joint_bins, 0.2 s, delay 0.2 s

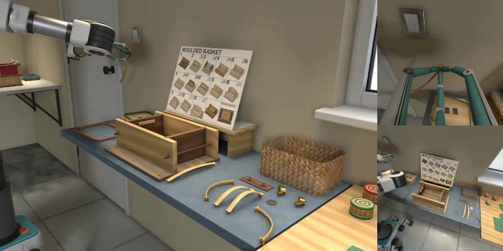R joints 74 39 -96 118 -2 -78 -149, 712 -66 351, 95 1 -32, -13 -90 -42, 0, tips 0 -8 199, 4 4 199, -4 4 199. Torso joints 450. Base. Camera -332 -1486 483, 69 66 -28, 69 -72 0

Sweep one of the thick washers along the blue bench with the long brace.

128 128 128 128 128 128 128 8 128 128 128 128 128 128 128 128 128 128 121 81 128
